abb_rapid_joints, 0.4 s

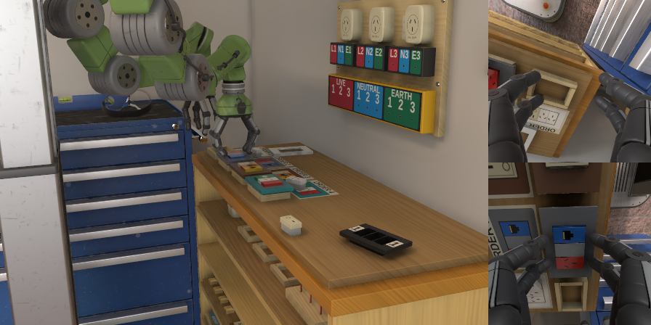R joints -54 19 22 61 134 128 9, 375 208 61, 0 0 -100, -100 1 0, 51, tips 18 -34 146, 18 33 146, -18 33 146, -18 -34 147. L joints 34 -39 63 87 123 144 17, 323 364 97, 0 0 -100, -31 95 0, 75, tips 18 45 147, 18 -45 147, -18 -45 147, -18 45 147. Torso joints 819. Base. Camera -22 -1155 391, 29 92 -25, 95 -30 -2
T_ROB_R: MoveAbsJ [-53.9,19.5,21.7,61.1,134.4,128.1,8.5], vmax, fine, tool0;
T_ROB_R: g_MoveTo 51.2;
T_ROB_R: Set_thumb [18.3,-34.0,146.3];
T_ROB_R: Set_index [18.4,33.2,146.4];
T_ROB_R: Set_middle [-18.4,33.4,146.3];
T_ROB_R: Set_ring [-18.4,-34.4,146.6];
T_ROB_L: MoveAbsJ [34.4,-39.0,62.6,87.2,123.2,143.7,17.1], vmax, fine, tool0;
T_ROB_L: g_MoveTo 74.8;
T_ROB_L: Set_thumb [18.5,45.4,146.8];
T_ROB_L: Set_index [18.4,-45.5,146.5];
T_ROB_L: Set_middle [-18.4,-45.0,146.7];
T_ROB_L: Set_ring [-18.4,45.3,146.8];
Set_torso [818.7];
Set_base [0.0,0.0,0.0];

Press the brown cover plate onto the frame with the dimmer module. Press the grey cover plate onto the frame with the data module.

T_ROB_R: MoveAbsJ [-53.9,19.8,20.8,60.8,135.4,126.6,9.5], vmax, fine, tool0;
T_ROB_R: g_MoveTo 49.3;
T_ROB_R: Set_thumb [18.3,-33.0,146.8];
T_ROB_R: Set_index [18.4,32.5,147.0];
T_ROB_R: Set_middle [-18.4,32.7,146.9];
T_ROB_R: Set_ring [-18.4,-33.4,147.1];
T_ROB_L: MoveAbsJ [34.4,-39.0,62.6,87.2,123.3,143.7,17.1], vmax, fine, tool0;
T_ROB_L: g_MoveTo 74.4;
T_ROB_L: Set_thumb [18.5,45.2,146.8];
T_ROB_L: Set_index [18.4,-45.2,146.5];
T_ROB_L: Set_middle [-18.4,-45.5,146.6];
T_ROB_L: Set_ring [-18.4,45.0,146.8];
Set_base [0.1,0.0,0.0];
